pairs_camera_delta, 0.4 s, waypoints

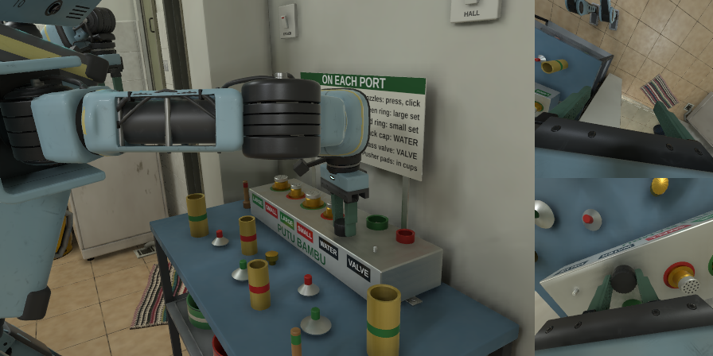R 156 97 853, 7 95 30, -34 -26 91, 39. L -441 -224 1187, 6 95 31, -66 -19 73, 110. Base. Camera 463, -7 -95 -30

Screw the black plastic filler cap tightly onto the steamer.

R: position x=+0 y=+0 z=-1 rotation rx=+3.5 ry=+48.7 rz=+15.5 grip=-9 | L: position x=+0 y=+0 z=+0 rotation rx=-0.4 ry=+0.0 rz=-0.1 | base forward=+0 left=+0 turn_left=+0.0
